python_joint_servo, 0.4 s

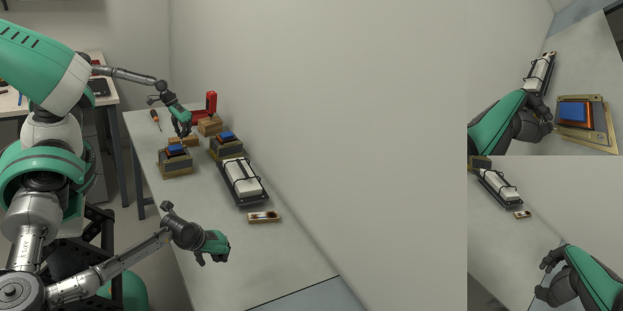R joints 83 97 -84 130 76 -49 20, 410 -317 191, 0 0 -100, 95 30 0, 30, tips 15 25 124, 24 69 126, 6 70 125, -10 40 66, -22 39 59. L joints 63 92 -70 108 111 -47 -40, 434 368 150, 1 0 -100, -71 71 0, 1, tips 15 -38 124, 24 -55 125, 7 -55 125, -10 -40 65, -21 -39 59. Torso joints 291. Base. Camera 244 -912 1005, 26 76 -59, 96 -26 8
right.servo_j([1.440, 1.701, -1.460, 2.265, 1.328, -0.862, 0.347])
right.gripper.move(0.030)
right.move_thumb(0.015, 0.025, 0.124)
right.move_index(0.024, 0.069, 0.126)
right.move_middle(0.006, 0.070, 0.125)
right.move_ring(-0.010, 0.040, 0.066)
right.move_little(-0.022, 0.039, 0.059)
left.servo_j([1.098, 1.604, -1.225, 1.879, 1.929, -0.825, -0.699])
left.gripper.move(0.001)
left.move_thumb(0.015, -0.038, 0.124)
left.move_index(0.024, -0.055, 0.125)
left.move_middle(0.007, -0.055, 0.125)
left.move_ring(-0.010, -0.040, 0.065)
left.move_little(-0.021, -0.039, 0.059)
torso.move(0.291)
base.move(0.000, 0.000, 0.000)

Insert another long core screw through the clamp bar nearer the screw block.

right.move_thumb(0.015, 0.025, 0.125)
right.move_middle(0.006, 0.069, 0.125)
left.servo_j([1.091, 1.581, -1.227, 1.856, 1.923, -0.820, -0.704])
left.move_thumb(0.015, -0.039, 0.124)
left.move_index(0.024, -0.054, 0.125)
left.move_middle(0.006, -0.055, 0.125)
